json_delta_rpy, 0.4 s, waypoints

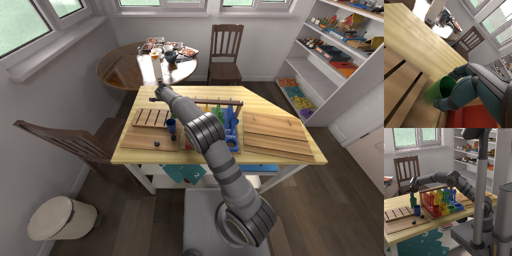R 595 264 98, -1 1 -100, 97 -26 -1, 47, tips 13 10 105, 18 69 105, 3 70 105. Base. Head 0 52. Camera 16 160 644, 62 0 -78, 0 -100 0

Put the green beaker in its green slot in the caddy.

{"arm": {"position": {"x": -48.7, "y": -8.4, "z": 73.1}, "rotation": {"roll": 8.8, "pitch": 9.2, "yaw": -6.4}, "grip": 0.41, "thumb": {"thumb_x": 0.1, "thumb_y": 10.2, "thumb_z": -1.1}, "index": {"index_x": -0.9, "index_y": -7.4, "index_z": -1.0}, "middle": {"middle_x": 0.9, "middle_y": -3.6, "middle_z": -0.7}}, "base": {"forward": 0.0, "left": 0.3, "turn_left": 0.0}}
